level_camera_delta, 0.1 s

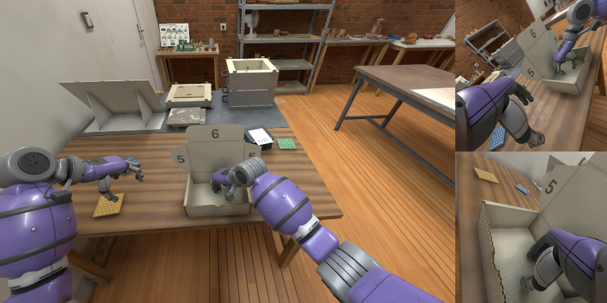R -21 555 386, 0 100 0, -70 0 71, 38, tips 15 20 124, 23 73 126, 6 74 125, -10 40 66. L -294 419 313, 5 100 8, -53 9 -84, 67, tips 15 -6 124, 23 -88 125, 6 -88 125, -10 -40 66. Base. Head -4 42. Camera 1313, 0 67 75, 100 0 0

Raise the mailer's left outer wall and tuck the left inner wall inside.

R501499499500500500503t500496500i501503499m500503500r500500499 L495502501499497500502t500503500i500498500m500498500r500500500
